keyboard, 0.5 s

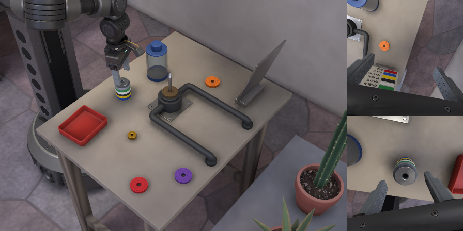R -176 1016 1111, 2 100 -1, -31 0 -95, 70. L 146 793 1299, 0 100 0, 62 0 79, 110. Base. Camera 1119, 0 74 67, 100 0 0

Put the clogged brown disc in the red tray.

R> d80 r72 s24 k4 q1 l13
